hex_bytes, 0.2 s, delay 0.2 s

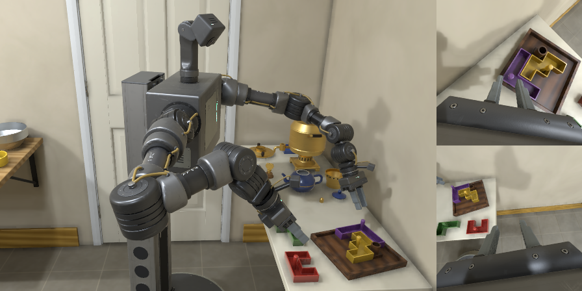R 225 572 823, 68 73 5, 17 -9 -98, 44. L 567 743 1260, 33 85 -41, -78 0 -63, 28. Base. Camera 861, 1 38 93, 100 -3 0

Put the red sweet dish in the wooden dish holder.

7D86929E48837777BE99066371869786C7FA753BF3800800800
